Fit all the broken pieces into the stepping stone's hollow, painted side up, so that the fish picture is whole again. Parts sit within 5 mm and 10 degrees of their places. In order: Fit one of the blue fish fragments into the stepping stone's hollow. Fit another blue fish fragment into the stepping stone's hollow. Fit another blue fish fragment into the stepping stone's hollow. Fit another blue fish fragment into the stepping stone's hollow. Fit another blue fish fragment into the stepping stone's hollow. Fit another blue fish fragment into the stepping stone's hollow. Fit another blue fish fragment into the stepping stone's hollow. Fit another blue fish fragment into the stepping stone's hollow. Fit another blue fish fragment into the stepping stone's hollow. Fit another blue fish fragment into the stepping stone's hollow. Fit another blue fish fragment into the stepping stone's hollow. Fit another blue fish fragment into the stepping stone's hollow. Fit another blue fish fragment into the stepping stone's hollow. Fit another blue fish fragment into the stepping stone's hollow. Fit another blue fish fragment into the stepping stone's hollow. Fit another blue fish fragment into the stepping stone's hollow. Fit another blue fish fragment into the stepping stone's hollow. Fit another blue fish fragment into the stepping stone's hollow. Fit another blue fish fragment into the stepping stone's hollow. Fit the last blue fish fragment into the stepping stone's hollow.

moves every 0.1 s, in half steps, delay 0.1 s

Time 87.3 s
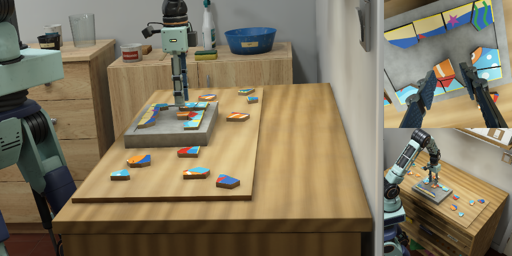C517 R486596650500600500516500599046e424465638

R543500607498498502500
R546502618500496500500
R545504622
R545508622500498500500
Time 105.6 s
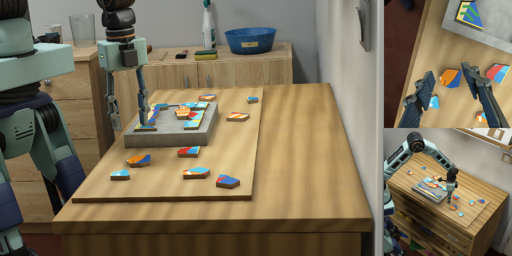C517 R456595593500600500590500544053e408464637

R480518382498522500500
R484526399498520500500
R490522430498512500500
R495514463498506500500
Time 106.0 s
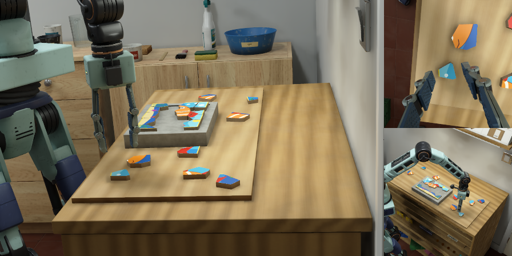C517 R452599569500600501595500530053e408475624

R498506488
hold
hold
hold
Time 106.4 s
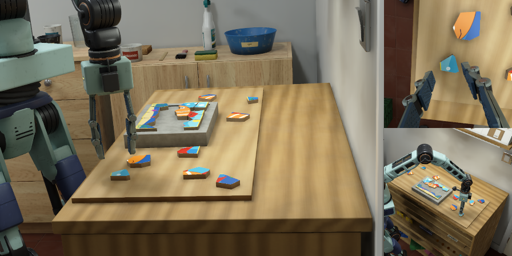C517 R451601566500600500596500528053e409478621

R502514500
R502530500
R500538500
R500536500
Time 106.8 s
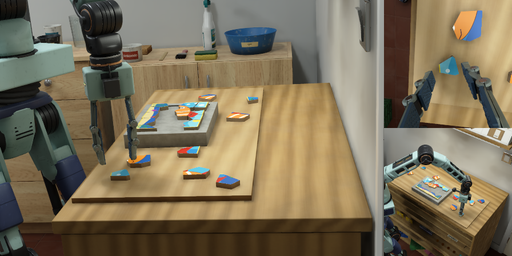C517 R452605566500600500596500528053e410480620

R500532500
R500524500
R500514500
R500506500
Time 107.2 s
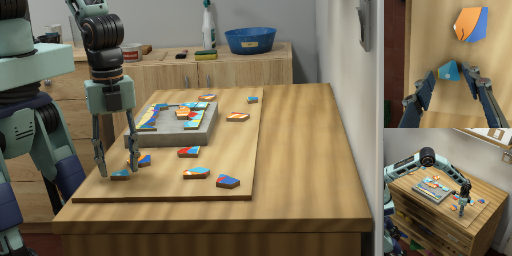C517 R452611566500600500596500528053e411484618

hold
R500502500
R500500500500500500460
R500500500500500500460
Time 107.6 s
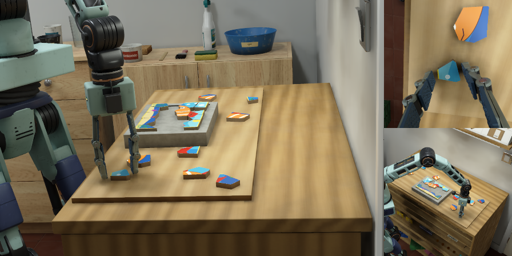C517 R452612566500600500596500529053e411485618

R500500500500500500460
R500500500500500500460
hold
hold
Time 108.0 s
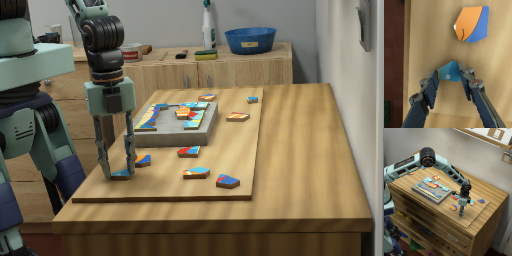C517 R452612566500600500596500529038e411485618

hold
hold
R500488500
R501474504500498500500
R506446515500486500500
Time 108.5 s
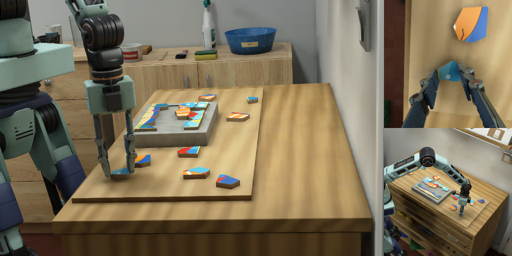C517 R452610566500600500596500529038e411484618

R516428531500472500500
R528434557500448500500
R539454580500426502500
R547476596500414502500
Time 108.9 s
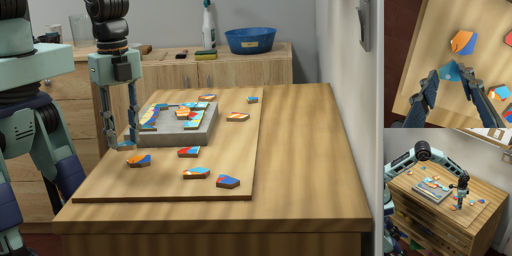C517 R456597575501600499583500556038e408475625

R549494598502410502500
R547500598502408500500e502490512
R548500600502408500500
R548500600502408498500
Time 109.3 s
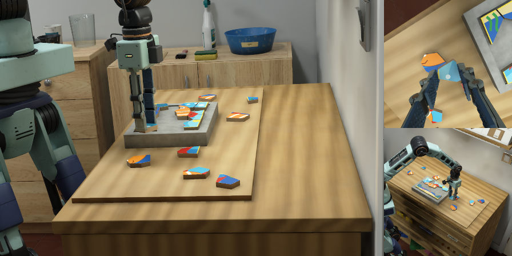C517 R467595597499600499528501596038e409469631

R548500602502410498500
R547500598500410500500
R547500598500410500500
R548502602502408500500
